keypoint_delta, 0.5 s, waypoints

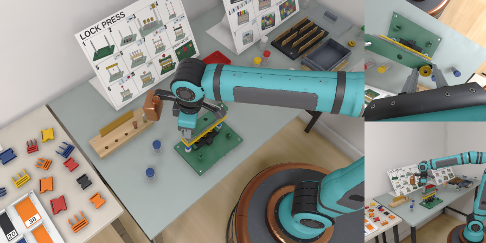R 20 799 482, 0 100 0, -18 0 -98, 36. Camera 949, 0 84 54, 100 0 0

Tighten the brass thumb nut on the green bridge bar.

R500500500440500472559500529
